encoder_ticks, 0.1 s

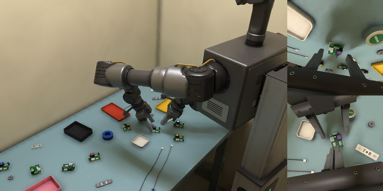R joints 11 -5 -57 107 5 -88 9, 385 116 68, 36 35 -87, 71 -71 0, 2. L joints 82 27 -122 92 -44 20 20, 433 156 43, -34 -35 -87, 71 -71 1, 62. Torso joints 815. Base. Camera -436 889 954, 66 -52 -54, -61 -79 1
2174,1996,1399,3269,2104,1049,2149,2,2986,2360,660,3095,1544,2270,2274,62,815,0,0,2048

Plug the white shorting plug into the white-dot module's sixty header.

2138,2039,1431,3349,2101,1024,2128,0,3003,2398,673,3183,1558,2185,2289,62,815,0,0,2048
